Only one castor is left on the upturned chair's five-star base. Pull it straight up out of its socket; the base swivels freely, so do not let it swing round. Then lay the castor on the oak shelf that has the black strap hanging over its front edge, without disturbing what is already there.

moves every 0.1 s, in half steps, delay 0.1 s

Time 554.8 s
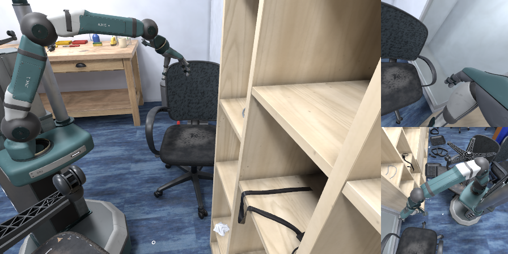C532 R481581497500600500587500550096t515488623i521606624m504606625e381523435

hold
R498500492t500508501i500493501m500492500
R494498472500504500500t500505501i500497501m500498500
R487494447500508502500t500502501i500498501m500499500
R483492421500512502500t500504500i500495500m500495500
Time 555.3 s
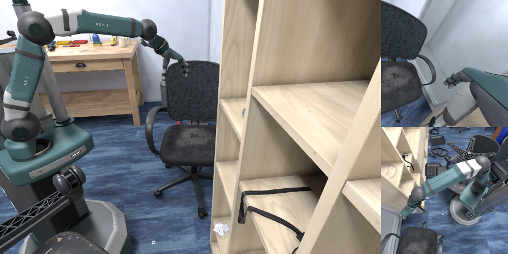C532 R480581491500600500588500548095t515493624i521602625m504603625e379521432

R484492403498516502500i500495500m500495500
R484492397498516502500m500495500
R484492395498518502500t500507501i500498500m500498500
R487494393498520502500t500501500i500499500m500498500
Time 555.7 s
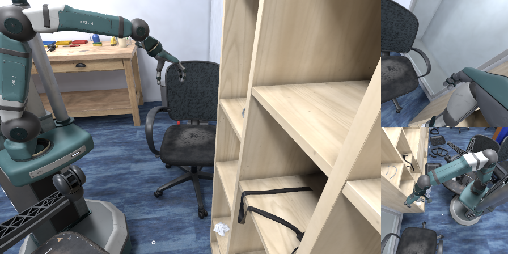C532 R476579470499600500593501537084t515498624i521597625m504597625e369517424

R487494393498520504500t500499500
R487494393498520504500
R485494391498520502500
R483494391498522502500
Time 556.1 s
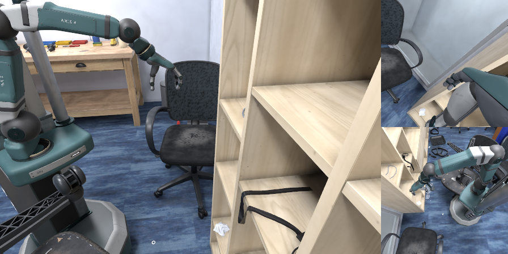C532 R472578449497600499597503522083t515498625i521596626m504596625e361515419

R481494393500522502500
R479494392498522502500
R475496392498522502500
R473496392500524502500
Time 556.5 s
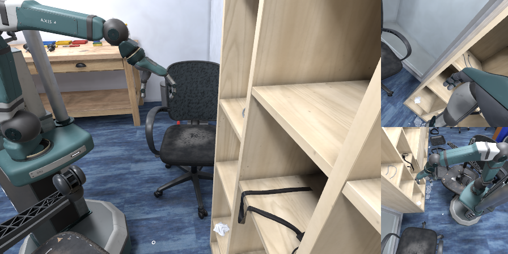C532 R467577427496600500600504506083t515498625i521596626m504596625e353514416

R470496394500524502500
R466496394500524502500
R464496394500526502500
R462496395500526502500
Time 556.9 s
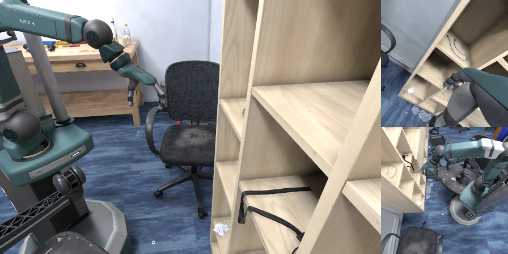C532 R460576406495600501599506487083t515498625i521596626m504596625e346514416

R458496395498526502500
R454498397498526502500
R452496399500526502500
R450498401500528502500
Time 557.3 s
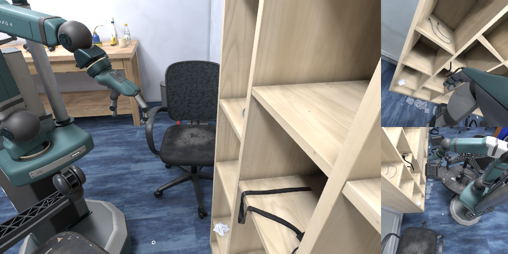C532 R451576386494600503594507468083t515498625i521596626m504596625e342514418

R446498400500528502500
R442498402500528502500
R440498404500528502500
R436498406500528502500
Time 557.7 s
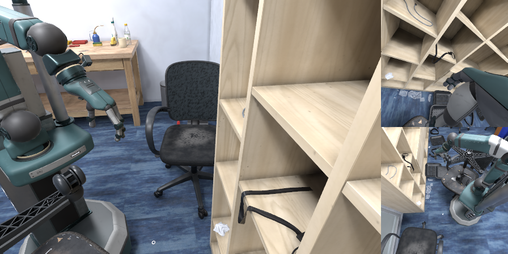C532 R439575367494600505585508449083t515498625i521596626m504596625e340514421

R432498408500528502500
R427500409500530502500
R431500418500528500500
R446500437498520500500
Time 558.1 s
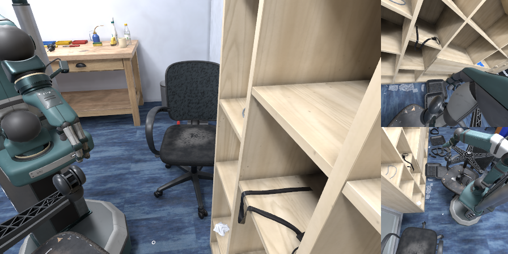C532 R425575350494600506572509432083t515498625i521596626m504596625e340514423

R465500458498512502500
R481500477500506502500
hold
hold
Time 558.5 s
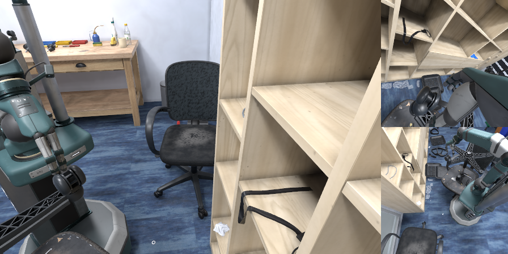C532 R421575344494600507568509427083t515498625i521596626m504596625e341514424

hold
hold
hold
hold
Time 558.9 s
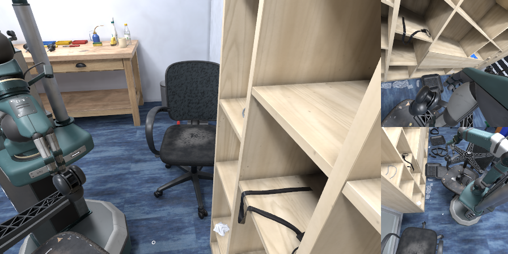C532 R421575344494600506568509427083t515498625i521596626m504596625e341514424

hold
hold
R507504518500494500500
R516508539500488500500
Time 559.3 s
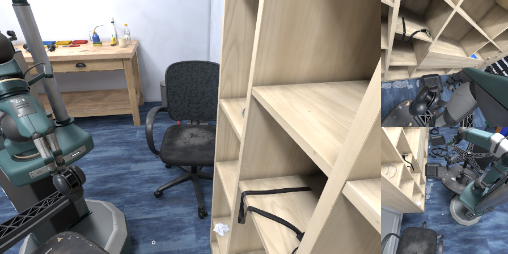C532 R421576345494600506569509429083t515498625i521596626m504596625e340514424

R524514562500484500500
R530520572500480498500
R528532566500480500500
R523544552500486500500
